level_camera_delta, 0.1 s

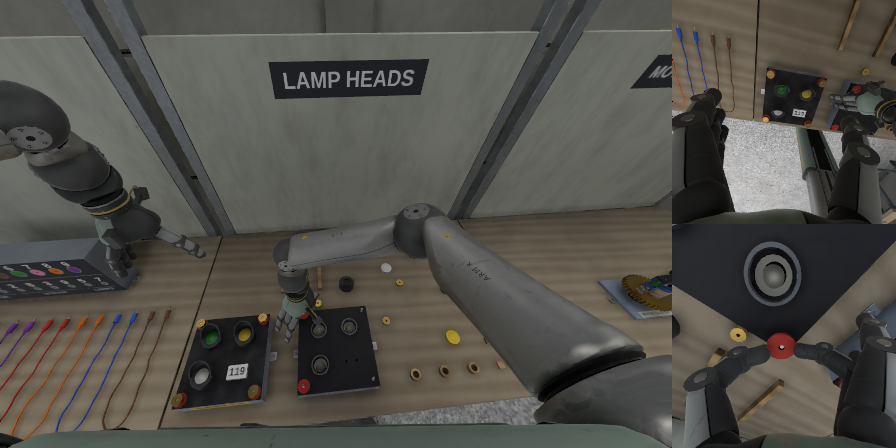R -105 724 285, 0 100 0, -68 0 -74, 23, tips 0 -23 129, 23 82 143, 0 17 131, -23 83 142. L -382 410 286, 0 100 -1, 98 0 18, 126, tips 0 76 145, 23 -74 147, 0 -74 147, -23 -74 147. Base. Camera 800, 0 73 69, 100 0 0

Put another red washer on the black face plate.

R500510500500500500485t500504499i500500500m500494498r500500500 L500500500 B500500500
